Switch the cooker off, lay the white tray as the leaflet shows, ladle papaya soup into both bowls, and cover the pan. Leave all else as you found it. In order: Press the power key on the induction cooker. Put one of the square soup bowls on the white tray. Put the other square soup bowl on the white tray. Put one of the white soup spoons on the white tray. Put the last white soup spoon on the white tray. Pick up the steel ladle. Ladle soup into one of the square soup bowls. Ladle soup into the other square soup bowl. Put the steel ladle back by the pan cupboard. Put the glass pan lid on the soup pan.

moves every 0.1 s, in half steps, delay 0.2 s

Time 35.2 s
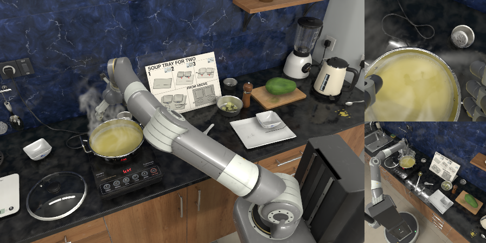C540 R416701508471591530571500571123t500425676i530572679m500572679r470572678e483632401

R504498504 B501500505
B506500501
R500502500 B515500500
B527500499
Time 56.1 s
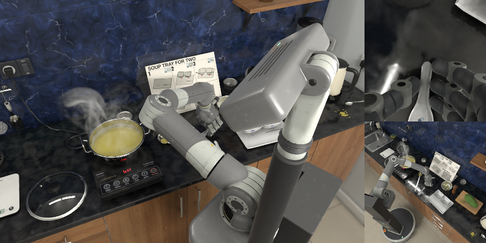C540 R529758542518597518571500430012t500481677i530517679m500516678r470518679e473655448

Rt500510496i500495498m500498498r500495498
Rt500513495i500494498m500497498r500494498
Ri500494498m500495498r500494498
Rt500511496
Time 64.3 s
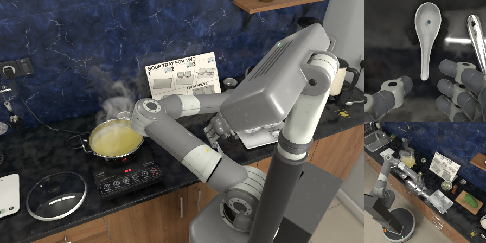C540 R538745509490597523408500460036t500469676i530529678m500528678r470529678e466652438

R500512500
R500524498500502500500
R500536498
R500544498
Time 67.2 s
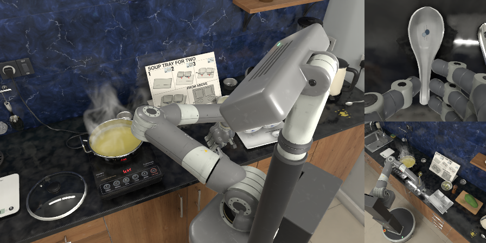C540 R537758508490597524408500460010t500482676i530517678m500515678r470516679e465661441

R500490500
R500476500
R504456500500498500500
R508442502500490498500
R520452508498474498500
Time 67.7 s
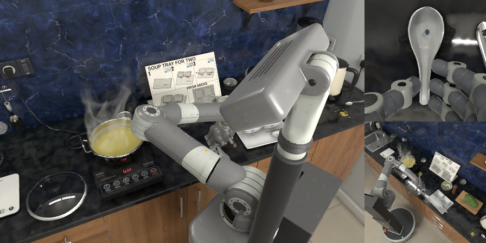C540 R537756508490597524408500460010t500482676i530517678m500515678r470516679e465659440

R532472512494460496500
R544484518494448496500e558460548
R548486518494442496500
R552488518496440498500
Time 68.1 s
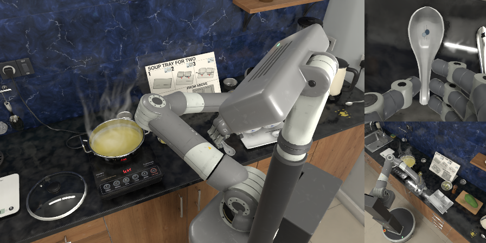C540 R541746509488597520417501444010t500482676i530517678m500515678r470516679e471649444

R552490518498438498500
R552494520498438500500
R554498520498438502500
R554500518498438504500
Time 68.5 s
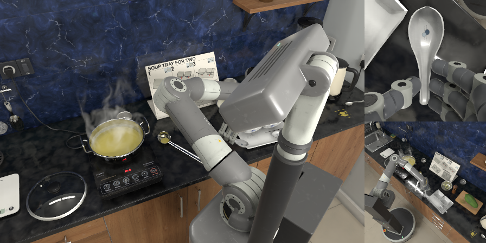C540 R552744513483598510451500413010t500482676i530517678m500515678r470516679e488640455

R552504518500440504500
R548508518502444506500
R542510514502450506500i500492497
R530510510502462504500
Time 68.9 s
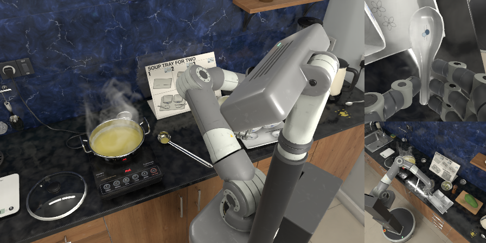C540 R564744517478598499496499400010t500482676i530517678m500515678r470516679e507636464

R518506506502476504500
R508502504500490502500
R504500502500498500500
hold
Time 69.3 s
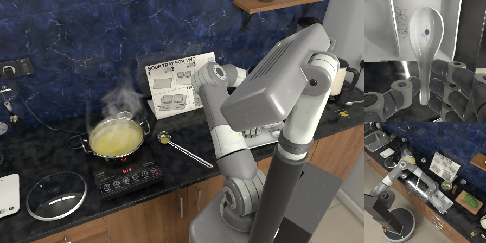C540 R571746520475597493526500403010t500482676i530517678m500515678r470516679e519636469

R498500498
R498502498
R500512500
R500526500
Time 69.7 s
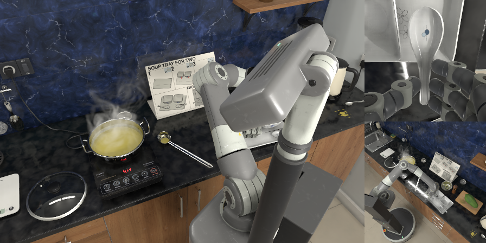C540 R571746520475597493527500404010t500482676i530517678m500515678r470516679e519636469

R498536500
R498540500
R500532500
R500524498
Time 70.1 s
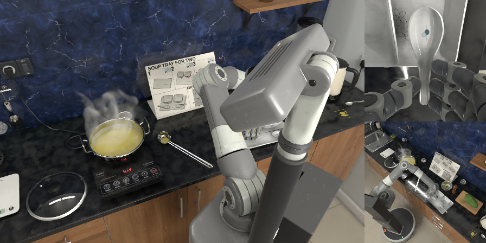C540 R571751520475597493527500404010t500482676i530517678m500515678r470516679e519639470

R498514500
R500508500t500508497i500494498m500496498r500495498
R502504500t500503499i500498499m500499499r500498499
Rt500499500i500501500m500501500r500501500
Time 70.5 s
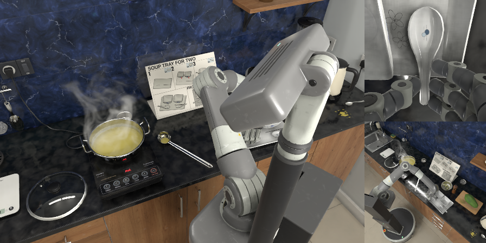C540 R571757520475597493527500404010t500482676i530517678m500515678r470516679e519643472

Rt500497500i500502500m500502500r500502500
Rt500496500i500503500m500503500r500503500
Rt500495500i500504500m500504500r500504500
R502502500t500488500i500509500m500509500r500510499
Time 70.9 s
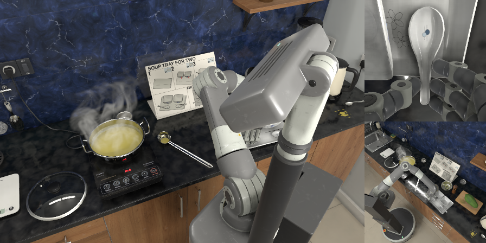C540 R571757520475597493527500404012t500482676i530519679m500517678r470518679e519643472

Rt500487500i500506499r500508499
Rt500487500m500505500r500505499
Rt500490501i500501500
hold
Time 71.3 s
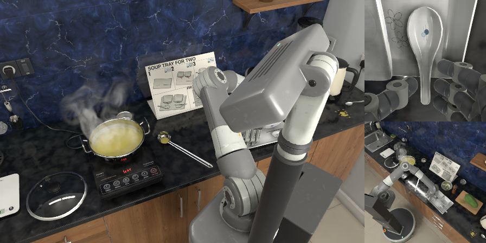C540 R571757520475597493527500404027t500475675i530526678m500525678r470526678e519643472

Rt500498501
Rt500501500i500499500m500499500r500499500
R498502500t500506499i500497499m500497499r500497499
Rt500510498i500495499m500495499r500495499
hold
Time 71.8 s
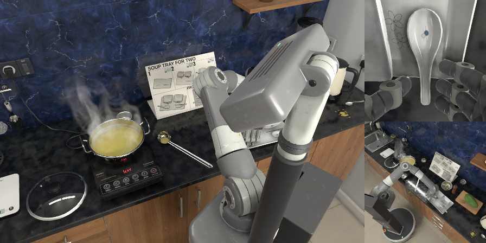C540 R571757520475597493527500404035t500467676i530527678m500526678r470527678e519643472

R500494498t500507498i500497499
R500482500t500496502i500503501m500504501r500504501
R500462500t500495502i500504501r500504501
R500466500
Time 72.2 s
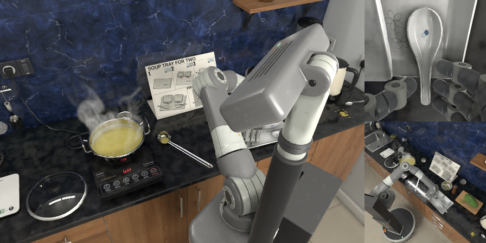C540 R571757520475597493527500404022t500476674i530523677m500522677r470522677e519643472

Rm500502500
hold
hold
R500492500
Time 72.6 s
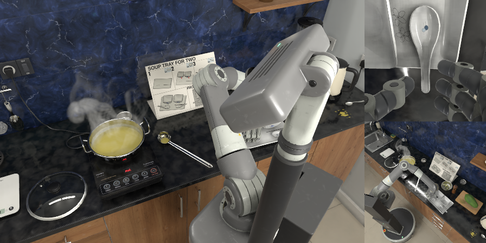C540 R571751520475597493527500404031t500472676i530526678m500526678r470526678e519639470

R500480498
R500460500
R500442500
R500444500
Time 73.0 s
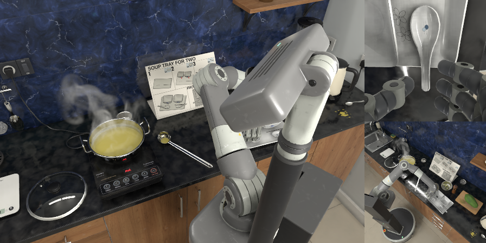C540 R571750520475597493527500404031t500472676i530526678m500526678r470526678e519638470

R500460500
R500478500
R500492500
hold
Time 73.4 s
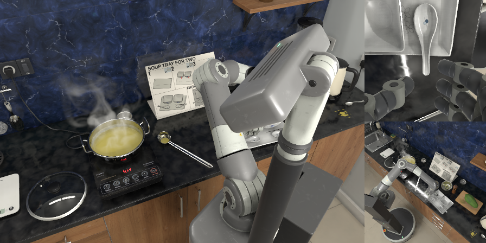C540 R571739520475597493527500404032t500472676i530526678m500526678r470526678e519632466

R500500500
hold
Rt500496502i500507502m500504502r500507502
Rt500480506i500529505m500520505r500529505
Rt500455505i500569496m500537504r500569496
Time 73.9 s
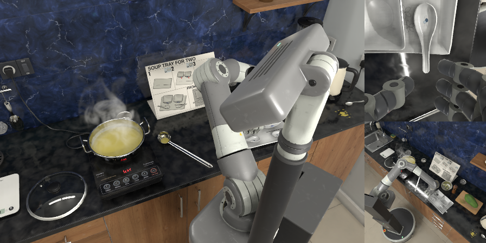C540 R571737520475597493527500404032t500471676i530526678m500526678r470526678e519631466

Rt500445500i500580484m500552500r500580484
Rt500456495i500558481m500541496r500558481
Ri500526486m500525495r500528485
Rt500488496i500510492m500513496r500515489
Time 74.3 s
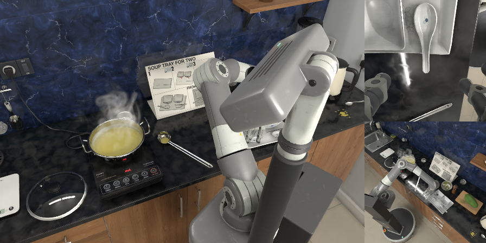C540 R571737520475597493527500404122t500427682i530601674m500571683r470601674e519631466

Rt500493498i500509493r500512491
Rt500496498i500514489m500502499
R494498498502496500500t500507499m500490500
R484496496504488500500t500511499m500488500
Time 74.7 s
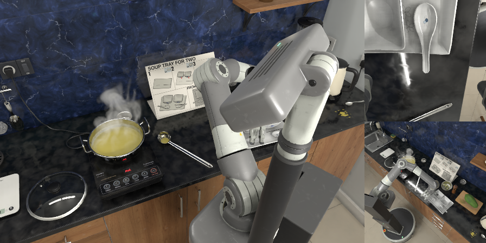C540 R571737520475597493527500404152t500410677i530613666m500589678r470622660e519631466

R468492494506474498500t500511499m500489499
R452488490510460496500t500509499m500490499
R436488485514446496500t500508500m500489500
R426490483516438496500t500507500m500488500
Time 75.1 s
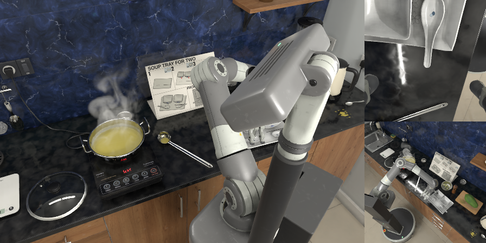C540 R566736519477597493541503409133t500420676i530623659m500576678r470624658e517629464

R420496483514432496500t500507500m500487500
R414502481514430496500t500507500m500488500
R412506481514428494500t500508500m500488500
R412510481512428494500t500508500m500488500
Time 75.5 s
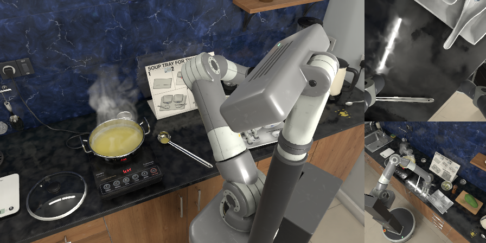C540 R549735515482598495579511440109t500429676i530623659m500561678r470624658e509619453

R414514481510428494500t500509500m500488496
R416518483510428494500t500509500m500488491
R416522483510426494500t500510500m500487484
R416526481508426494500t500510499m500488486
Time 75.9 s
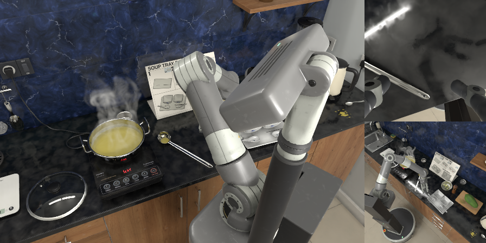C540 R530738511489599496599510492085t500437676i530623659m500546676r470624658e503612442

R418528483506428494500t500510500m500489492
R424532485506432494500t500511494m500497497
R432534485506438494500t500512489m500496499e474508488
R442532486504444494500t500512485
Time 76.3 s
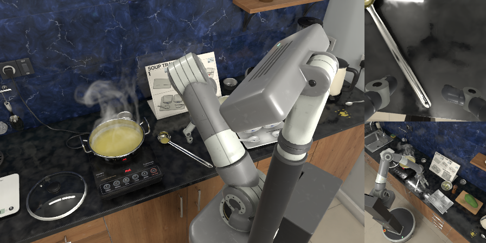C540 R512744508496600498588505548059t500448676i530623658m500531661r470624658e499610436

R456526490502456496500t500513487
R470518494500472498500t500510492
R486510498500486500500
R494504498t500495505i500501499m500496499r500500499
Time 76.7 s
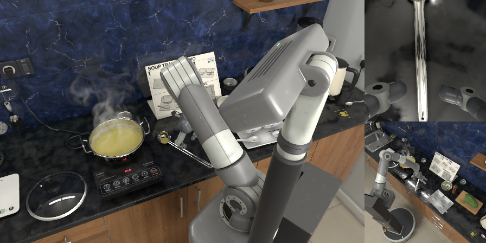C540 R501750505500600500563500578040t500465660i530623658m500528660r470624658e494612434

Rt500494503i500502498m500499500r500501499
Rt500503499
Rt500508496i500501499m500498499r500503497
Rt500502497i500502498m500501500r500503497
